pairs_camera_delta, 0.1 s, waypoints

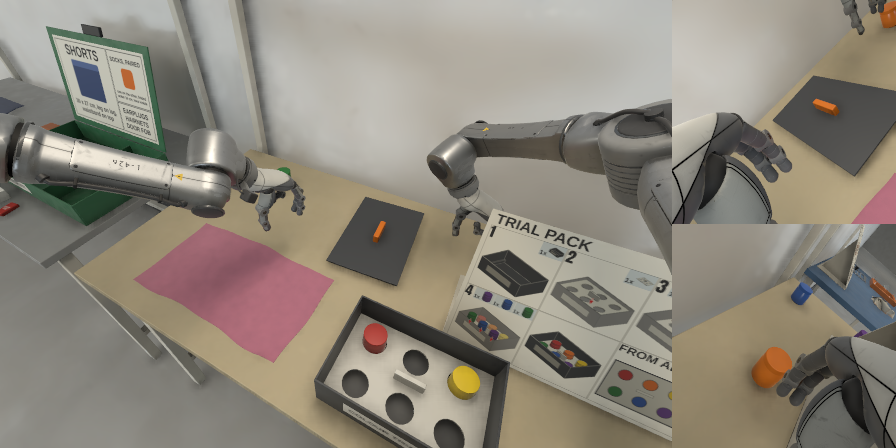R 348 27 785, 0 72 69, 93 25 -26, 68, tips 12 9 134, 26 93 136, 7 93 136, -11 43 71. L -123 -16 720, 0 72 70, -69 51 -52, 68, tips 12 -9 134, 26 -93 136, 6 -93 136, -11 -43 72. Base. Head -1 44. Camera 666, 0 -72 -70

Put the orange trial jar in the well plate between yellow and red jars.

R: position x=+77 y=+11 z=-1 rotation rx=+0.0 ry=+3.2 rz=+3.3 thumb thumb_x=+0 thumb_y=+1 thumb_z=+0 index index_x=+0 index_y=+0 index_z=+0 middle middle_x=+0 middle_y=-1 middle_z=+0 ring ring_x=+0 ring_y=+0 ring_z=+0 | L: position x=-1 y=+0 z=+0 rotation rx=-0.4 ry=-0.4 rz=-0.4 thumb thumb_x=+0 thumb_y=+0 thumb_z=+0 index index_x=+0 index_y=+0 index_z=+0 middle middle_x=+0 middle_y=+0 middle_z=+0 ring ring_x=+0 ring_y=+0 ring_z=+0
